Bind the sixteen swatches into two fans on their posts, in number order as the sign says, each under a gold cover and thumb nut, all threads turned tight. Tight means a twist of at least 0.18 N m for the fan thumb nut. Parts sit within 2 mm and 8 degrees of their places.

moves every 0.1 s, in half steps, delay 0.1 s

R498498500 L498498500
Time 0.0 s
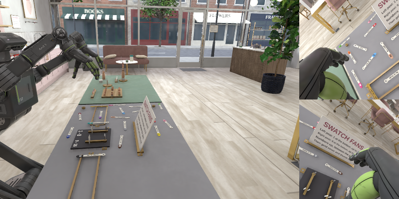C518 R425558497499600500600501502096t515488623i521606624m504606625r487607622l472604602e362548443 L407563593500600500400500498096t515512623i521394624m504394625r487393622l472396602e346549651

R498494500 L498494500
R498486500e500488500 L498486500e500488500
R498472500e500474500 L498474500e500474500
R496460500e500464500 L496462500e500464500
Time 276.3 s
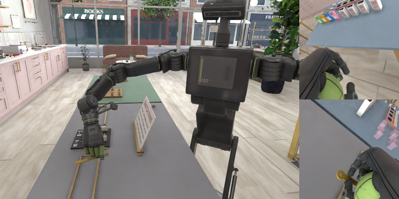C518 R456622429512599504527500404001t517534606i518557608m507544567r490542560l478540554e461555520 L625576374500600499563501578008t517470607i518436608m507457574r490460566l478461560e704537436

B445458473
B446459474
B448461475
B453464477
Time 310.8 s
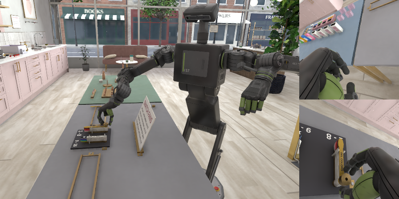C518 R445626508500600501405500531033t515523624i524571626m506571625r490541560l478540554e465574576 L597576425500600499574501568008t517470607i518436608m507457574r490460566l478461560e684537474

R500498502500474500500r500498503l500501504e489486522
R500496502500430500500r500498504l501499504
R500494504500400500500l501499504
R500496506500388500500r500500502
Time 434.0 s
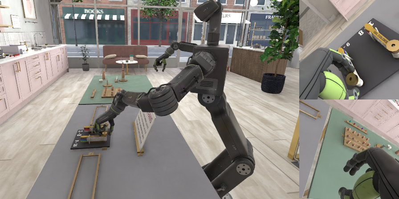C518 R525576654500600500401500517033t515523624i524570626m506571625r490540566l478539560e624538659 L450627480500600500597500523032t515477624i524430625m506429625r490460566l478461559e516566424

L502500500500392500500e457558582
L502502500500400500500
L502502500498438498500
L502500500498476498500
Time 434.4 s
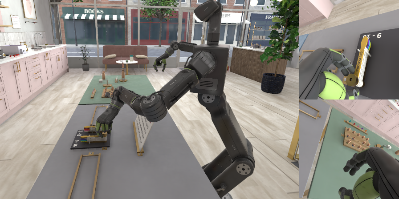C518 R525576654500600500401500517033t515523624i524570626m506571625r490540566l478539560e624538659 L449628481499600500557500582032t515477624i524430625m506429625r490460566l478461559e509576439

hold
hold
hold
hold
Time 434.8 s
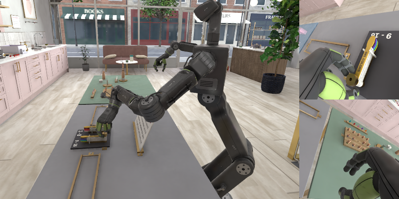C518 R526576654500600500401500517033t515523624i524570626m506571625r490540566l478539560e624538659 L450628480500600499552501585032t515477624i524430625m506429625r490460566l478461559e508577440

L500498500t500494500i500505500m500505500
L500496500t500488500i500511500m500511500
L500496500t500496500i500503500m500503500
L500496500502504500500t501489497i499504498m500504498r500500499l501500499
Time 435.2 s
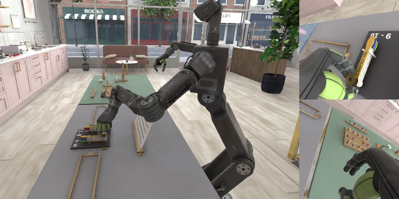C518 R525576654500600500401500517033t515523624i524570626m506571625r490540566l478539560e624538659 L449627481500600499553501585020t514471625i524436626m506436625r490460566l478461559e508577440

L500498500502522500500t503473489i498512495m500510494r500500497l501500498
L500498498500542500500t506461480i497521492m499519491l501500497
L500496498500554502500t506461479i497521492r500500497
L500496496500552502500t505461479i496521491m499519491r500500497l500500498
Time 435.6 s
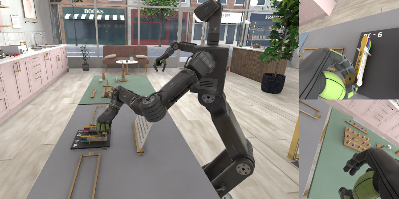C518 R525576654500600500401500517033t515523624i524570626m506571625r490540566l478539560e624538659 L450628481500600500573500569014t516467623i525437624m505438624r490460563l479460556e511574434

L498496498500532500500i496521492r500500497l500500498
L498496498500512500500r500500497l500499498
Lm502517492r500500497l501499498
hold
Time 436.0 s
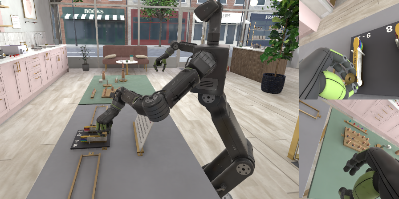C518 R525576654500600500401500517033t515523624i524570626m506571625r490540566l478539560e624538659 L450628481500600500582500557013t518467623i526438625m504439624r490460559l479460554e513572431

Lt501463480i495519492r500499498l500499498
L498496498t501464481i495518492m500516492
L498496498500502500500t500466483i495517493
L498496498500516500500m500515493r499499499l500499499
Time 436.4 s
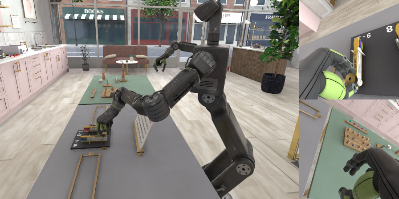C518 R525576654500600500401500517033t515523624i524570626m506571625r490540566l478539560e624538659 L450628481501600500582500557014t517467623i525438625m504438624r490459557l479459552e513572431

L498496498500530502500t500467484
L498496496500538502500r500499499e513470468
L498496496502538500500
L498496498502524500500
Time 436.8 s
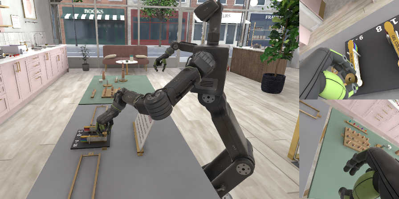C518 R525576654500600500401500517033t515523624i524570626m506571625r490540566l478539560e624538659 L450628481500600500594500535014t517467623i525438625m504438624r490458556l478458551e515567425

Lt500467484r500498499
hold
hold
hold
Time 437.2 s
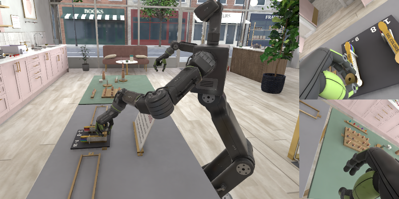C518 R525576654500600500401500517033t515523624i524570626m506571625r490540566l478539560e624538659 L450628481500600500595500532014t516467623i525438625m504438624r490457556l478458551e516566425

L498496498500516500500
L498496498500532500500t499467484
L498496498500540502500
L498496498500538502500
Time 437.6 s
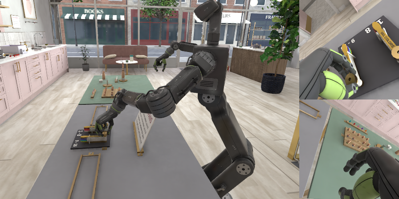C518 R525576654500600500401500517033t515523624i524570626m506571625r490540566l478539560e624538659 L450628481500600500599500513014t516467623i525438625m504438624r490457556l478458551e517563422

L498496498500524500500
hold
hold
L498496498500516502500t498467484
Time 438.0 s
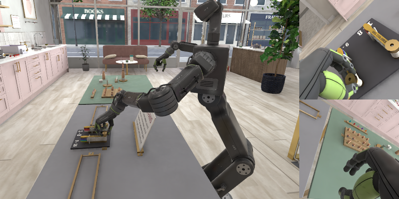C518 R525576654500600500401500517033t515523624i524570626m506571625r490540566l478539560e624538659 L450628481501600500600499503014t516467623i525438625m504438624r490457556l478458551e518561420

L498496498500532502500
L498496498500538500500
L498496498500536500500
L498496498502524500500
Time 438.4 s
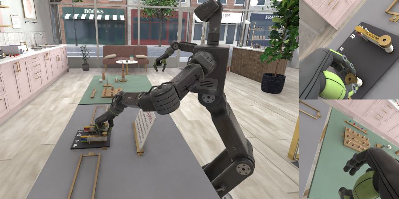C518 R525576654500600500401500517033t515523624i524570626m506571625r490540566l478539560e624538659 L450628480500600499598499479014t516467623i525438625m504438624r490457556l478458551e520558418

hold
Lt497467484
hold
hold
L498496500500516502500
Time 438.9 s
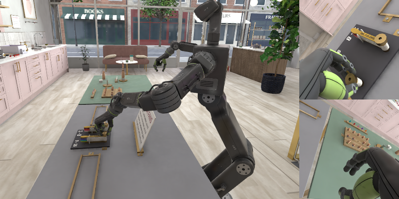C518 R525576654500600500401500517033t515523624i524570626m506571625r490540566l478539560e624538659 L450628480501600500597499475014t516467623i525438625m504438624r490457556l478458551e520557417

L498496500500532500500
L498496500500538500500
L498496500500536500500
L498496500500522502500t496467484i496518493
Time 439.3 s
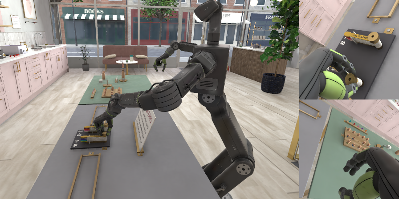C518 R525576654500600500401500517033t515523624i524570626m506571625r490540566l478539560e624538659 L450628480501600500588499453014t516467623i524438625m504438624r490457556l478458551e521555416

L498496500500510502500
hold
hold
L498496500500516500500
